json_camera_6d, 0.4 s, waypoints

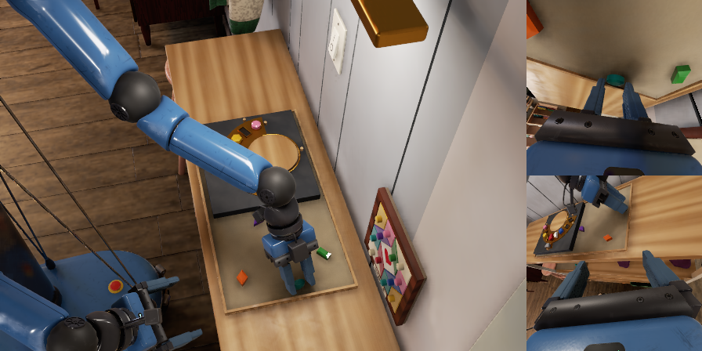R -149 242 1060, 64 -6 77, 44 85 -29, 94. L 74 215 1177, 23 87 43, 88 -37 28, 33. Base. Camera 1981, 0 -60 -80
{"right": {"position": [-0.149, 0.242, 1.060], "rotation": [0.635, -0.526, -0.566, 0.440, 0.848, -0.295], "gripper": 0.094}, "left": {"position": [0.074, 0.215, 1.177], "rotation": [-0.410, -0.318, 0.855, 0.883, -0.374, 0.284], "gripper": 0.033}, "base": [0.000, 0.000, 0.000]}

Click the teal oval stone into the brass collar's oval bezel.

{"right": {"position": [-0.149, 0.243, 1.060], "rotation": [0.635, -0.526, -0.566, 0.440, 0.848, -0.295], "gripper": 0.094}, "left": {"position": [0.073, 0.213, 1.175], "rotation": [-0.410, -0.318, 0.855, 0.883, -0.374, 0.284], "gripper": 0.000}, "base": [0.000, 0.000, 0.000]}
